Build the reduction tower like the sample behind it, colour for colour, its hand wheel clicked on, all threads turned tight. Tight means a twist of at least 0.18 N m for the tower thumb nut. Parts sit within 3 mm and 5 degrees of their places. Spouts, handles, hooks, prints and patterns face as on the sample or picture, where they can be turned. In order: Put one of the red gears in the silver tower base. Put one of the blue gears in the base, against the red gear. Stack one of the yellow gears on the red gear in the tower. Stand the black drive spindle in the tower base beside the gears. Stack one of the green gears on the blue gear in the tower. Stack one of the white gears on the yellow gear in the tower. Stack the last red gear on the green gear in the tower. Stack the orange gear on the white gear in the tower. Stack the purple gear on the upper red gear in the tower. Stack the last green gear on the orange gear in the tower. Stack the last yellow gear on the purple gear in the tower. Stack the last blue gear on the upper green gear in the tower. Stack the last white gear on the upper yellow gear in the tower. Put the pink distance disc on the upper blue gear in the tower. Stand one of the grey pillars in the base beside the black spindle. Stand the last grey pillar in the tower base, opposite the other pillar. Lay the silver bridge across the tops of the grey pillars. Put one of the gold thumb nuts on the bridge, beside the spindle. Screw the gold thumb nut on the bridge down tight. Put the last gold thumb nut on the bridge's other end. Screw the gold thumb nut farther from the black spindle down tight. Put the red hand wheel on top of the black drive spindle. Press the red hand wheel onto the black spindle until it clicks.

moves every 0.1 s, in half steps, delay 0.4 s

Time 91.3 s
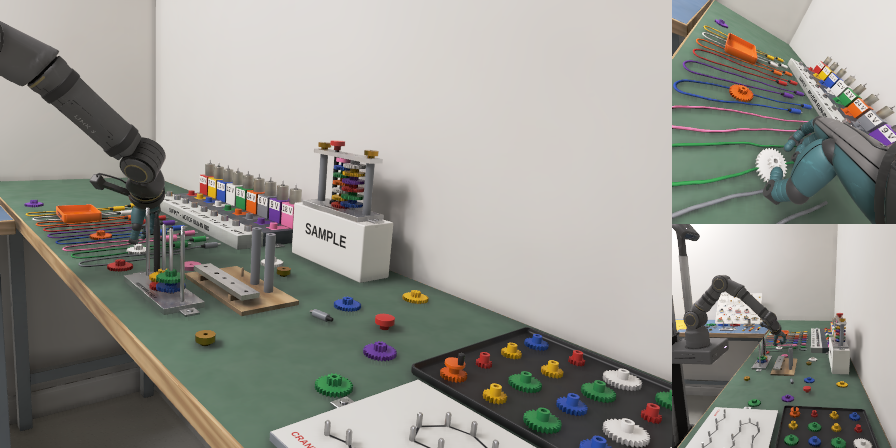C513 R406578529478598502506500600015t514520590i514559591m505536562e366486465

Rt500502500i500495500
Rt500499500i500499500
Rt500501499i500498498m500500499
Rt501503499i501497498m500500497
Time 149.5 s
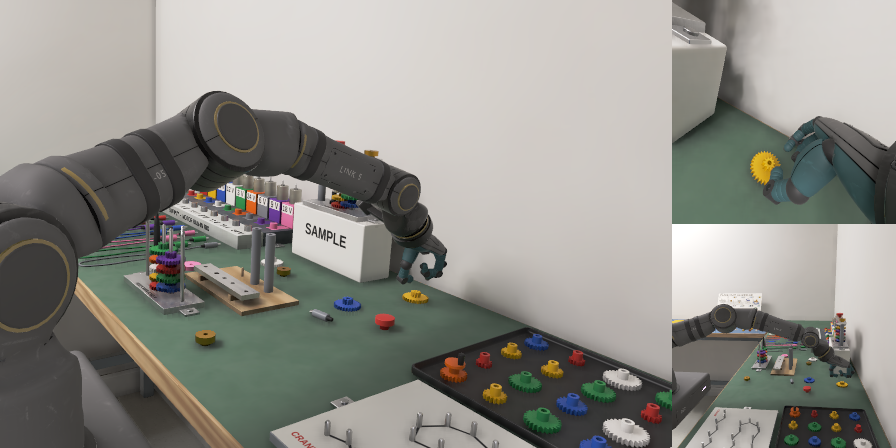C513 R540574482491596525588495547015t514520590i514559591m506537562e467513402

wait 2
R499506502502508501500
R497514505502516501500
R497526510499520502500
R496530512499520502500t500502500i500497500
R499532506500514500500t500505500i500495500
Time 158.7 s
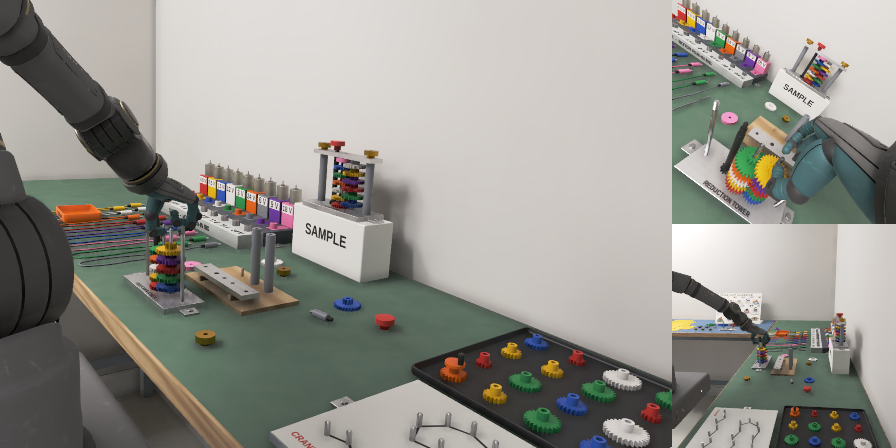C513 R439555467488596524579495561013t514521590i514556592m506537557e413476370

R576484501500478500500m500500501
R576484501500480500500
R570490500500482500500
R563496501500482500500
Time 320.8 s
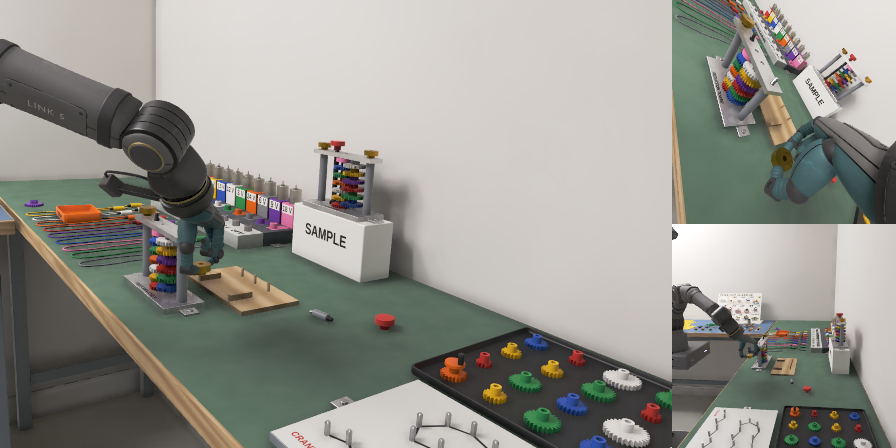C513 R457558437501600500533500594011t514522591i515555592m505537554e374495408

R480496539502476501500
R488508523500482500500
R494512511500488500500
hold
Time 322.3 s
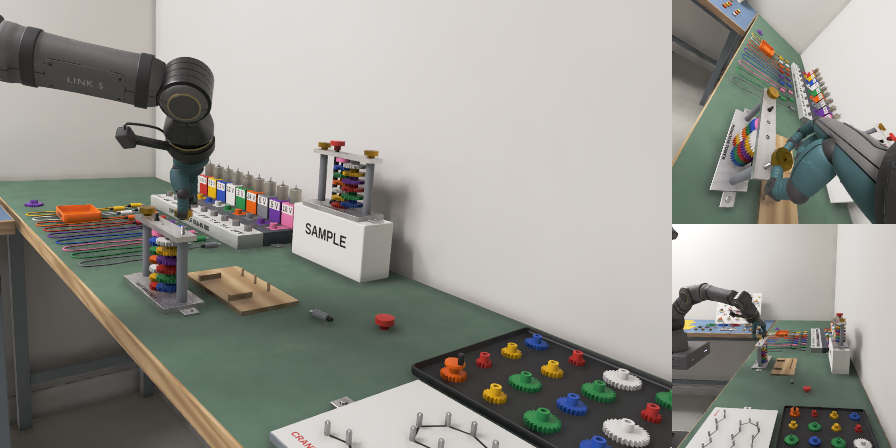C513 R446547459500600500487500599012t514522591i515555592m505537553e376497416

R500508500
R500510500
R500510500
R500510500
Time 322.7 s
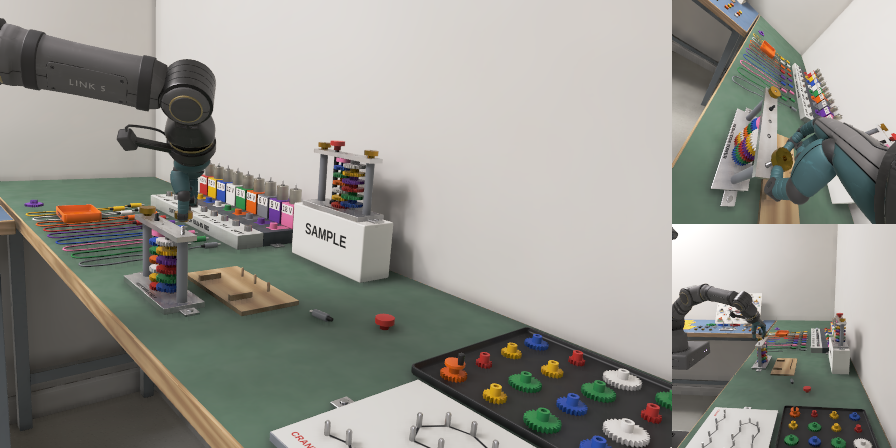C513 R446548458499600500486500599012t514522591i515555592m505537553e377498416

R500508500
R500510500
R500510500
R500508500
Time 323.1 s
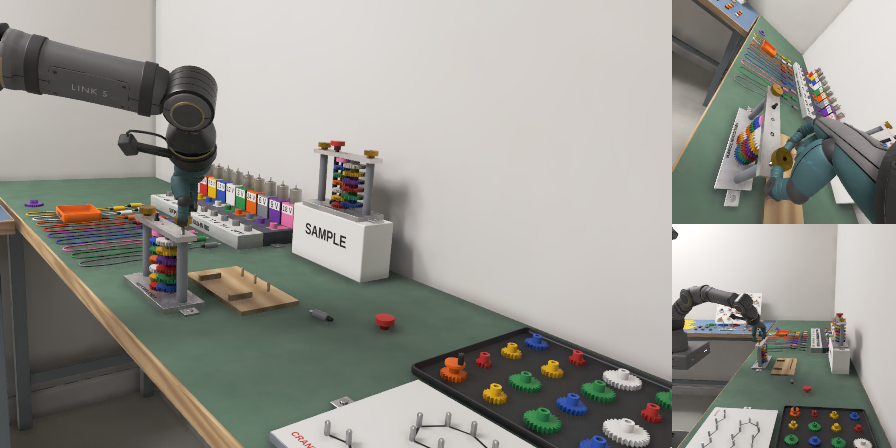C513 R446550458498600499486501599012t514522591i515555592m505537553e377499416

hold
hold
R501502498500524500500e481472501
R501502498500552500500
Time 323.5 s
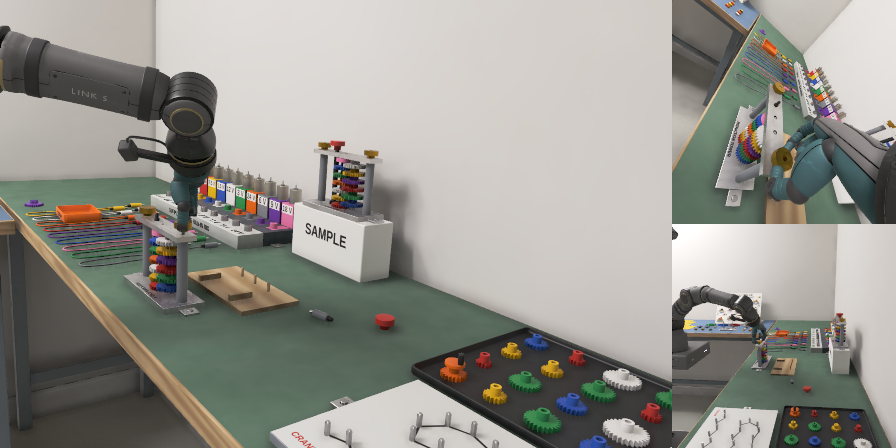C513 R446552458498600499486500599012t514522591i515555592m505537553e377499416

R501502498500590500500
R501502498500616500500
R499502497498632499500
R499502497498638499500
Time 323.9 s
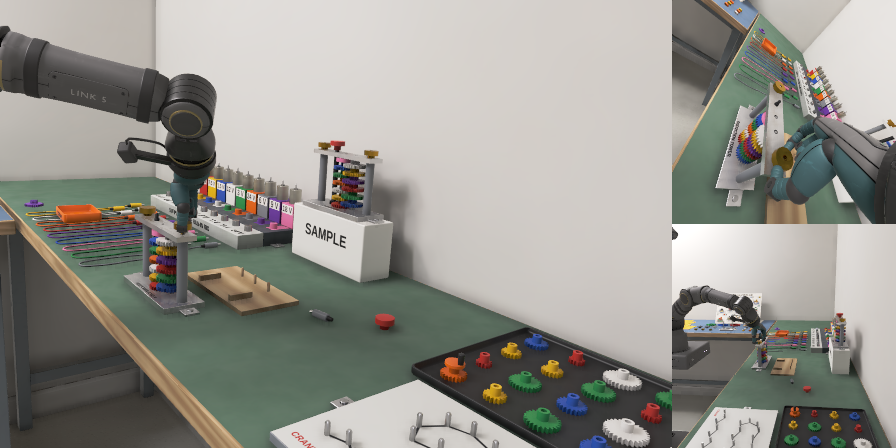C513 R446552458498600499490500599011t514522591i515554591m505537553e376498416

R498504499498632499500
R498504499501624498500
R498504499501618498500
R498504499501618498500
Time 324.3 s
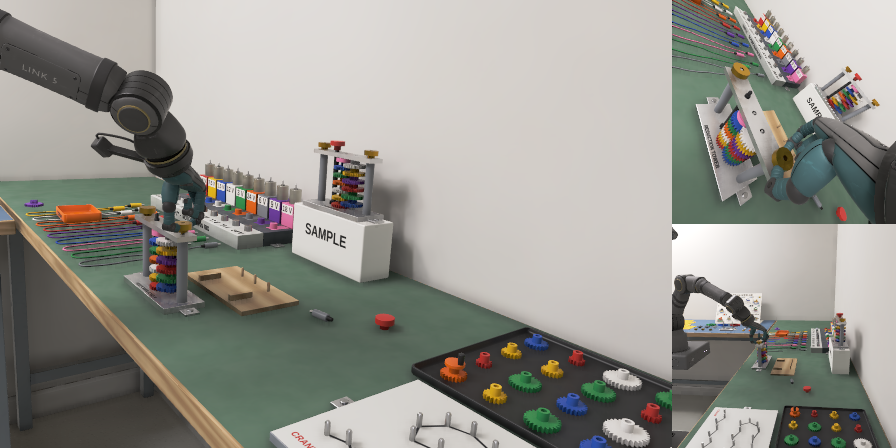C513 R446552458498600500552501586011t514522591i515554591m505537553e363483418

R499502502498614499500
R499500502496600498500e478548608
R501500503495574497500t501503499i501496499
R502498501494542499500t500501500i500499500
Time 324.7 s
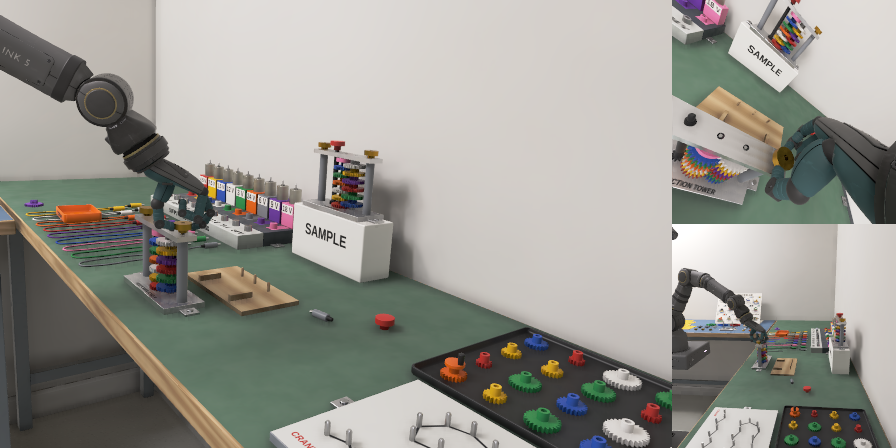C513 R445552458498600502597501523011t514523590i515555591m505537553e350478430

R504498502493508501500t500499500i500501500
R504500502495474502500t500498500i500501500
R504502500496440503500t500498499i500502499
R503504499499408502500t500497500i500502500
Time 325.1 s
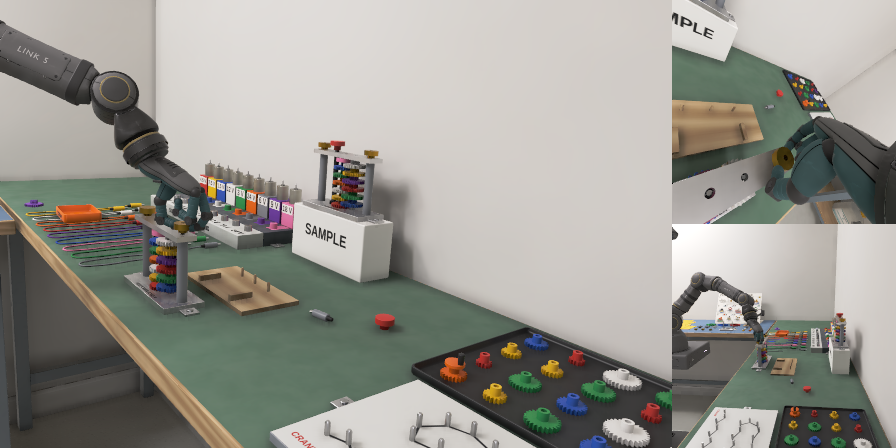C513 R445552458501600503592501462011t514522591i515555591m505537553e346484447

R501502498500388500500t500492501i499508500m500499503
R500496500501380498500t499486501i498512500m500499506
R502492501499380497500t498491500m500499506
R504492502501376498500t499496499m500500505
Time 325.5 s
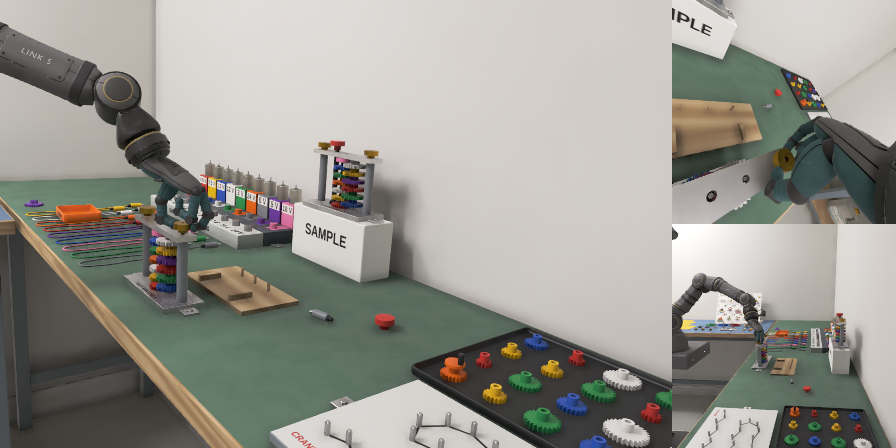C513 R446552458500600500595500470014t513520591i515557591m505537553e346483446

R504494502503368499500m500500504
R503496504504362500500t501501500
R501496503504358500500
R500498500504374502500
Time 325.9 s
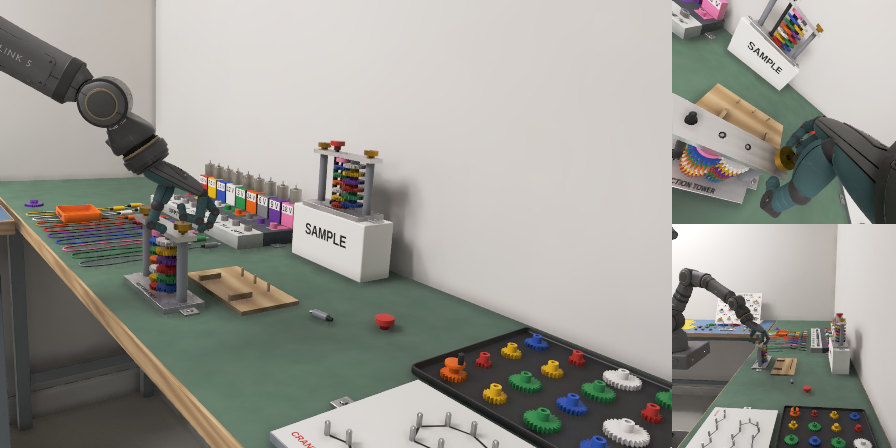C513 R445553458499600499592501539031t512509592i513568591m505536558e352477427

R501500498502400501500
R499502488502438501500
R501502476502470501500
R505502473
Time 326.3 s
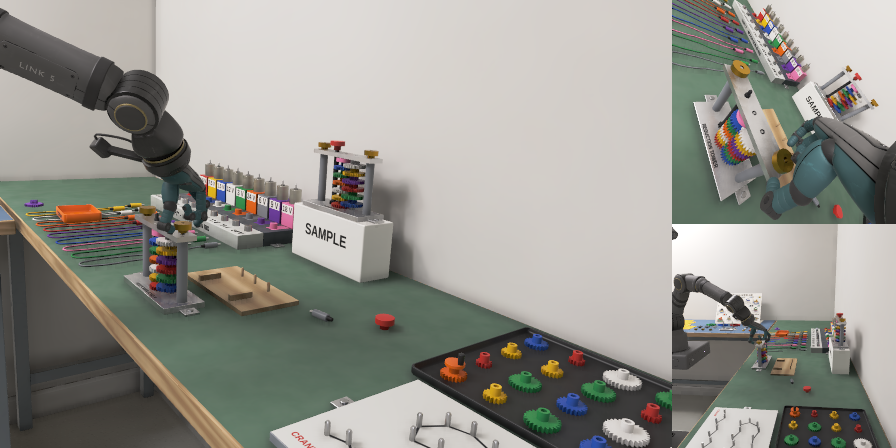C513 R446552459500600499534501594031t513509591i513569591m505536562e366485416

R510500480
R515500488
R522500489
R524500481
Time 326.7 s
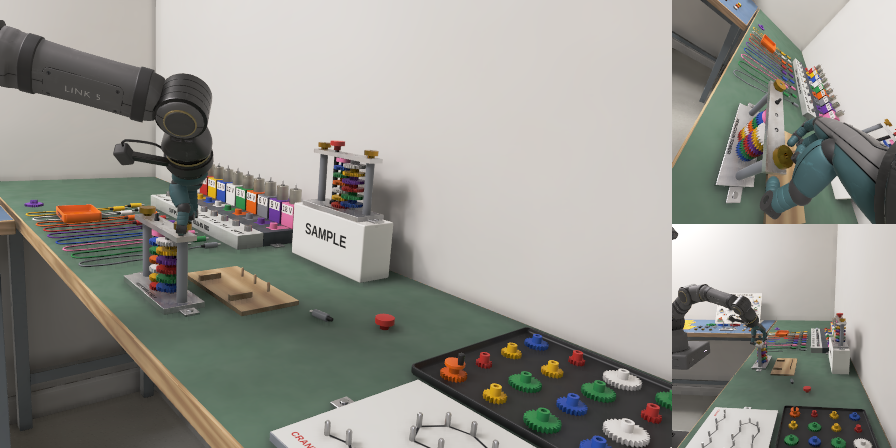C513 R446552457501600500487500599031t513509591i513569591m505536562e376497415

R521500473i500498500
R512500464
R502500462i500498500
R488500467i500498500
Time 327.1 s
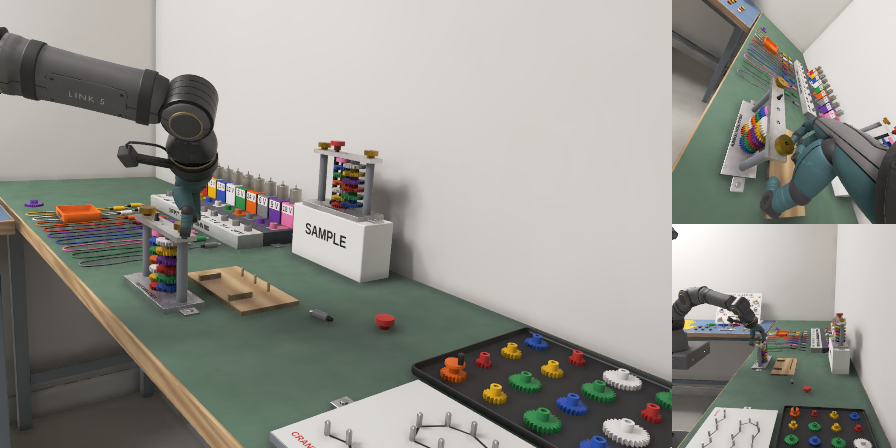C513 R448552454500600500486500599032t513509591i512571591m505536562e378500414

R475498474
R464500483
R457500500
R459500517
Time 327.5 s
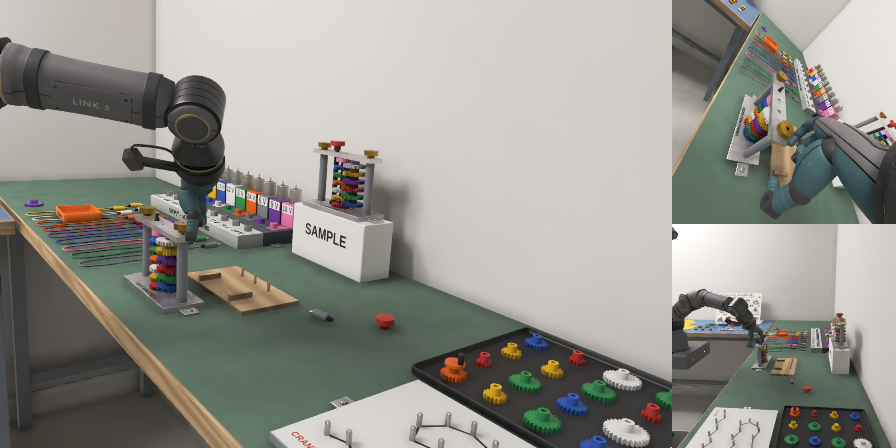C513 R451552448500600500487500599031t513509591i513570591m505536562e380503413

R468500531i500504500
R483502541
R497502546i499507501
R513502540i498507501
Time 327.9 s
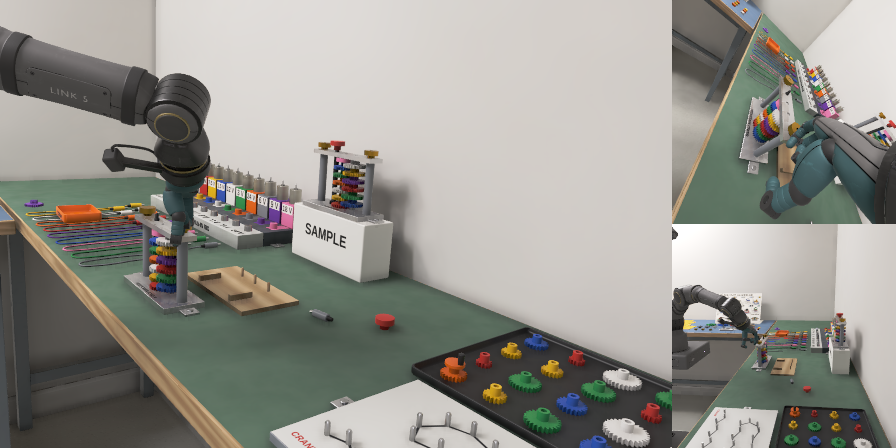C513 R446552444500600500487500599029t513509591i513565591m505536562e376496410

R525500531i498505500
R535500518
R543502504
R533500497
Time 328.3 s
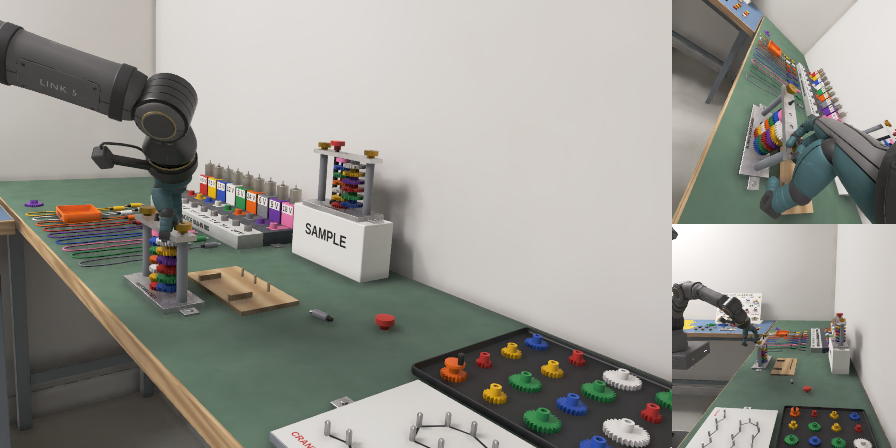C513 R442552450500600500486500599030t513509591i514568591m505536562e373493411

Ri499497500
R505498498i500497500
Ri500497500
hold
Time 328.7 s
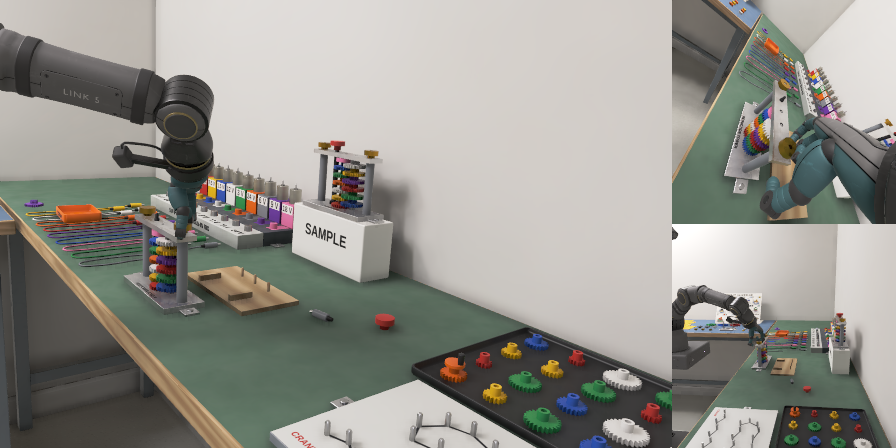C513 R447552454500600500486500599033t513509591i512574591m505536562e377499414

Ri500497500
R505500491
R511500479
R510500467i501497500
R502500462
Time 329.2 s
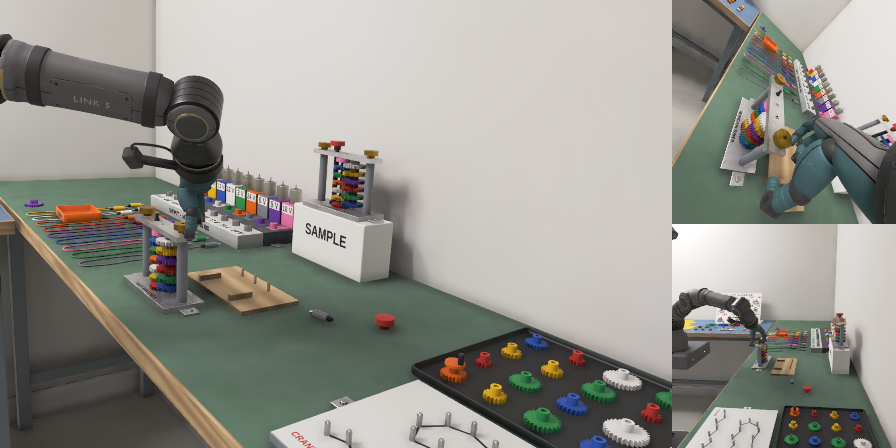C513 R450552453500600500487500599032t513509591i512571592m505536562e379502414

R488498467i500500499
R475500474
R464500483
R458500498
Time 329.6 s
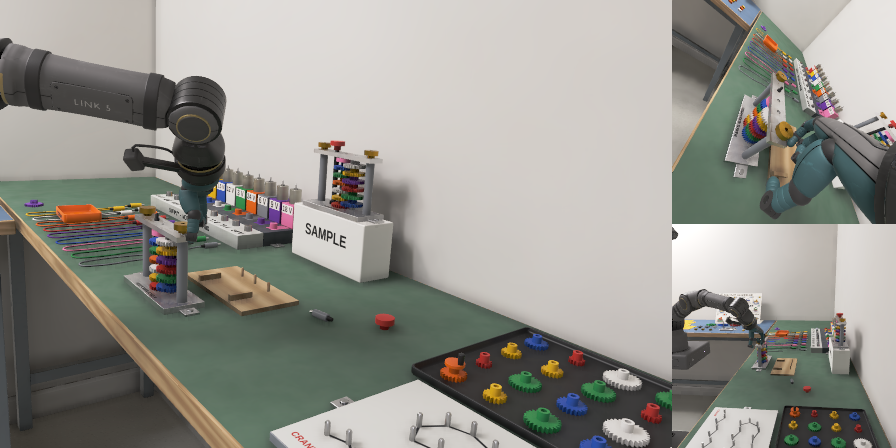C513 R451553449500600500487500599031t513509591i513569592m505536562e380504413

R459500517i500503501
R467500533
R482502543i499506502
R497502546i499508502
